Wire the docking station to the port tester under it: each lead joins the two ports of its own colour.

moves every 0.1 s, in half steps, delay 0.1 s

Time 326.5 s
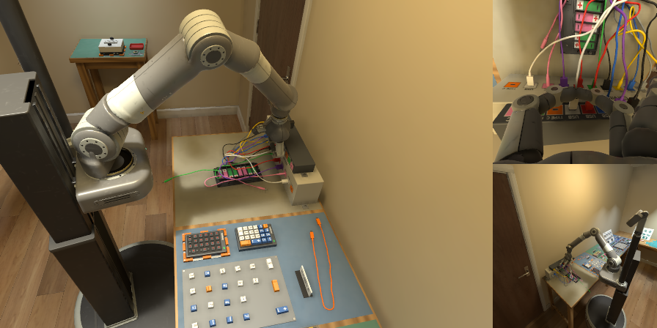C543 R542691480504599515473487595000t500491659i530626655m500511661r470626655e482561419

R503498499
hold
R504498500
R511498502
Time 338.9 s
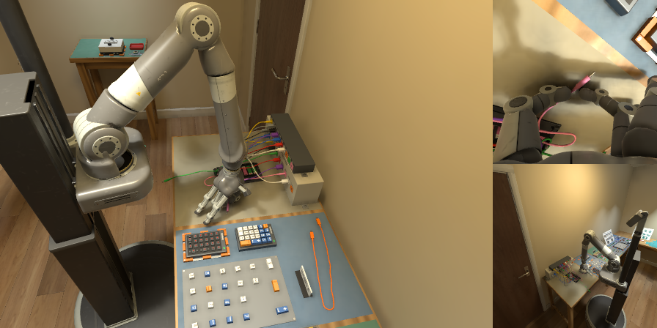C543 R497727436495600496425493434012t500481658i530625657m500517660r470622660e474563447

Rr500502498
hold
hold
hold
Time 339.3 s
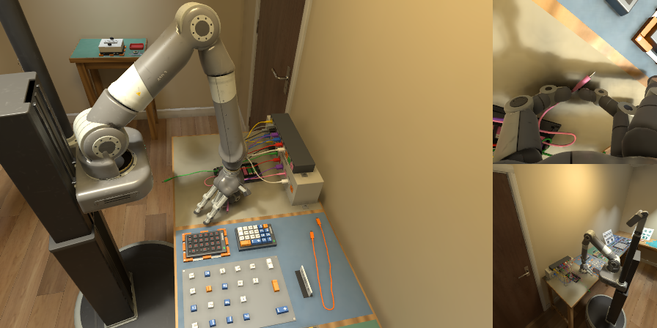C543 R497727436495600496425494434011t500482658i530625657m500516660r470625657e474563447

Rt500499500m500501500
R502492501501500498500t500498500m500502500
R502484501503500495500
R502472501
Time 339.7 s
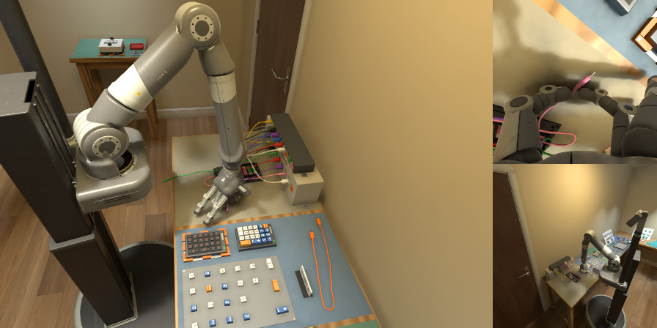C543 R498726436496600497425495434013t500481658i530625657m500517660r470625657e473561445

R501464498
R500464500
R500472500
R500484500
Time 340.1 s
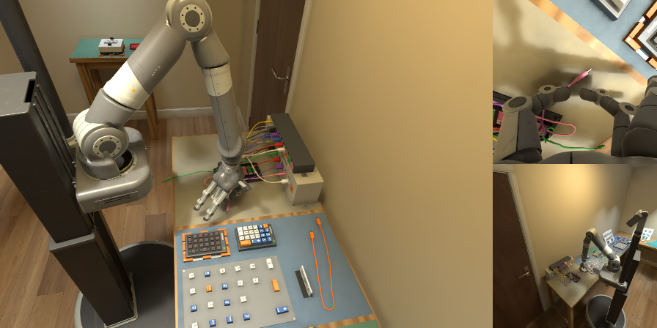C543 R498718436497600498425496434015t500480658i530625657m500518660r470625657e467556446

hold
hold
hold
R500478500t500502499m500497499
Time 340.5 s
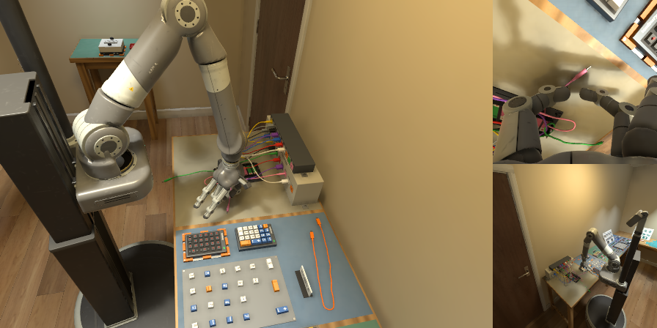C543 R498717436497600497425496434015t500480658i530625657m500518660r470625657e466555446

R500454500t500507497i500496504m500491496r500495504
R498436499t500503499i500500501m500497499r500499501
R501428498500496500500t500507497i500495504m500491496r500495504
R508424495499484502500t500499501i500501499m500502502r500502498
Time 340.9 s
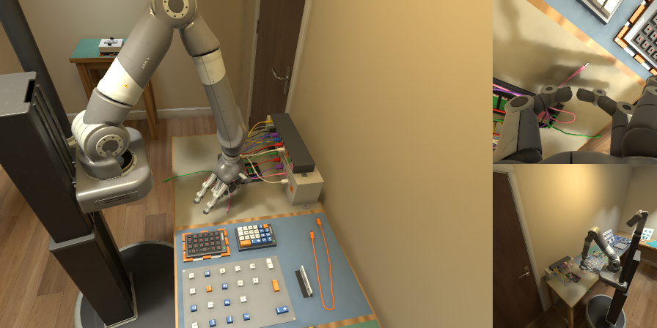C543 R498706436497600498425497434005t500484657i530623658m500513658r470623659e454547445

R514430492499468502500i500504497m500503502
R527456487500446500500i500505496
R537486483499428502500i500503497
R541500481499420502500
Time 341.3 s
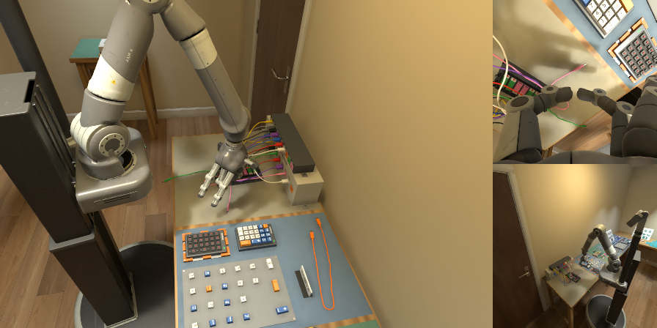C543 R501694434498600497444497417007t500484657i530623658m500514659r470624657e448542440

R541502481500418500500
R539500480500420500500
R539500480500420500500
R541500481500418500500
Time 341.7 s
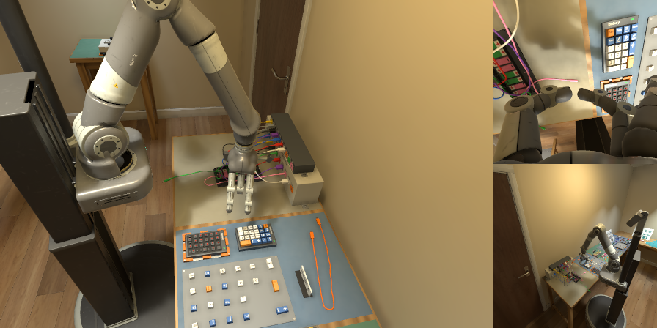C543 R510694430500600496503496400008t500483658i530624657m500514660r470624657e455543435

R539500480498418499500
R539500480501420498500
R541502481501420498500
R540502478500420500500
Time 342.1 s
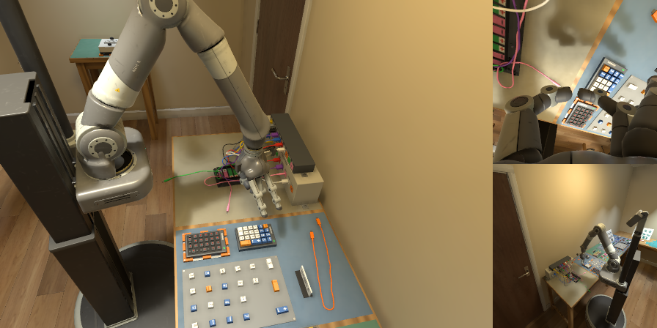C543 R519694426502600496562496422008t500483658i530624657m500515660r470624657e460544427

R539500480500420500500
R539500480501420498500e521508447
R539500480501420498500e521510445
R540500478501420498500
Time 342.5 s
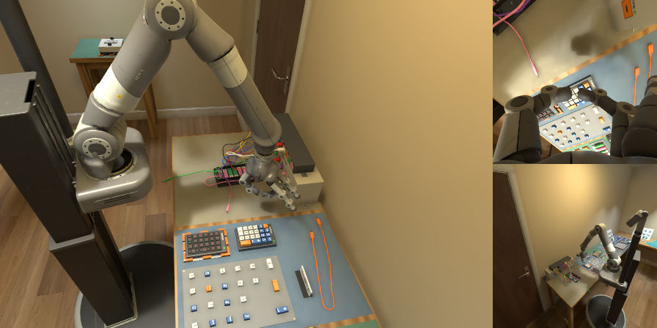C543 R529694421505600499598495481008t500483658i530624657m500515660r470624657e467547414

R539502480500418500500
R539502480500418500500
R539502480501420498500
R540500478501420498500
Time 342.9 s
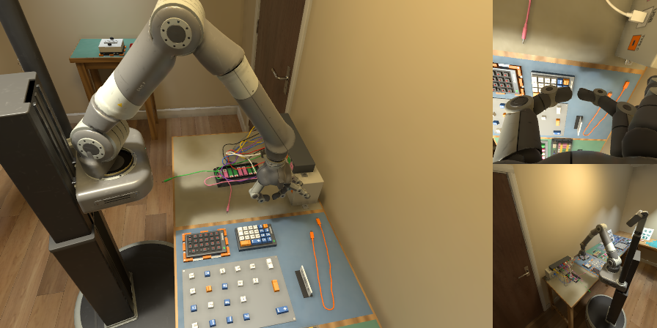C543 R537695417504600502593495536008t500483658i530624657m500515660r470624657e471550406

R539500480500420500500
R541500481500420500500
R539502480501420498500
R540502478503420499500
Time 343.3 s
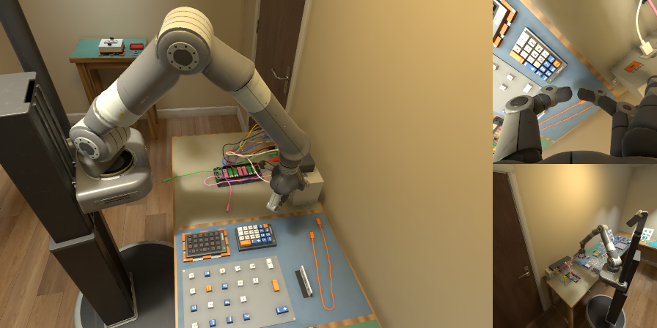C543 R546695413503600504554495584008t500483658i530624657m500515660r470624657e476556395

R540500478502418501500
R541500481500418500500
R540502482501420498500
R541502481501420498500
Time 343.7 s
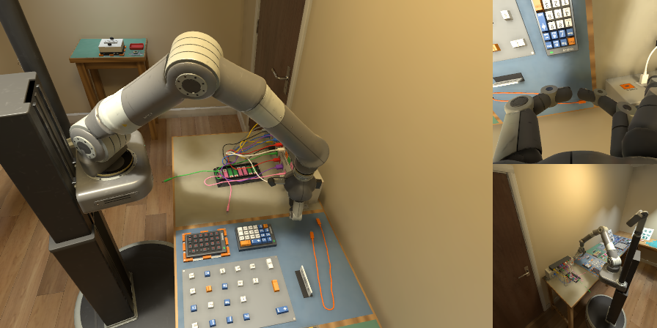C543 R555695408499600506494494600008t500483658i530624657m500515660r470624657e481564386

R542502479500418500500
R541502481500420500500
R540502482500420500500
R538500481500418500500
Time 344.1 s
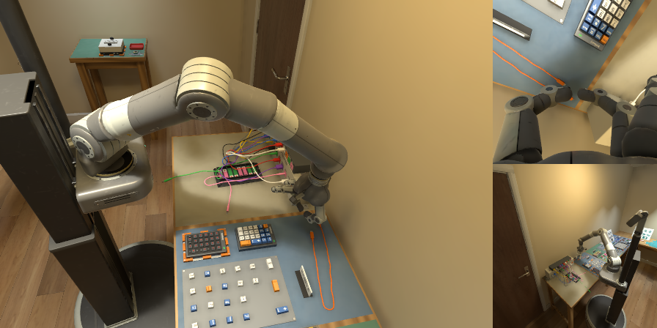C543 R564695404495600505436493577008t500483658i530624657m500515660r470624657e486573380

R538502481500424500500
R526502488501450498500
R512500496499474497500
R504498498498486499500
